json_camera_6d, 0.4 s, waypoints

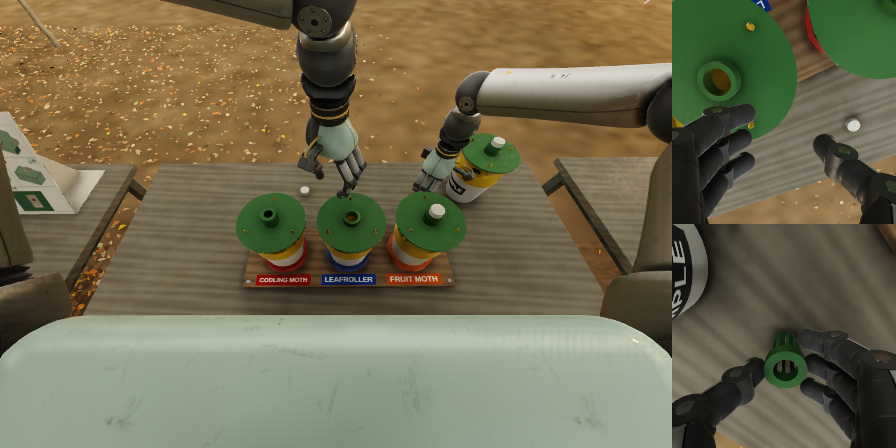R 296 -120 727, 0 50 87, -65 66 -38, 29, tips 0 -23 144, 23 19 146, 0 24 147, -23 20 146. L -7 -97 480, 2 51 86, -87 -42 27, 49, tips 0 33 145, 23 -31 146, 0 -34 147, -23 -31 147. Base. Head 0 60. Camera 627, 0 -50 -87
{"right": {"position": [0.296, -0.120, 0.727], "rotation": [0.764, 0.558, -0.325, -0.645, 0.663, -0.380], "gripper": 0.029, "thumb": [0.000, -0.023, 0.144], "index": [0.023, 0.019, 0.146], "middle": [0.000, 0.024, 0.147], "ring": [-0.023, 0.020, 0.146]}, "left": {"position": [-0.007, -0.097, 0.480], "rotation": [-0.501, 0.747, -0.436, -0.865, -0.423, 0.270], "gripper": 0.049, "thumb": [0.000, 0.033, 0.145], "index": [0.023, -0.031, 0.146], "middle": [0.000, -0.034, 0.147], "ring": [-0.023, -0.031, 0.147]}, "base": [0.000, 0.000, 0.000], "head": [-0.001, 1.048]}

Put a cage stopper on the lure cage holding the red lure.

{"right": {"position": [0.295, -0.133, 0.700], "rotation": [0.764, 0.558, -0.325, -0.645, 0.663, -0.380], "gripper": 0.013, "thumb": [0.000, -0.015, 0.142], "index": [0.023, 0.015, 0.145], "middle": [0.000, 0.013, 0.144], "ring": [-0.023, 0.017, 0.146]}, "left": {"position": [-0.052, -0.139, 0.552], "rotation": [-0.501, 0.749, -0.434, -0.865, -0.429, 0.259], "gripper": 0.049, "thumb": [0.000, 0.034, 0.145], "index": [0.023, -0.031, 0.146], "middle": [0.000, -0.033, 0.147], "ring": [-0.023, -0.031, 0.146]}, "base": [0.000, 0.000, 0.000], "head": [-0.001, 1.048]}
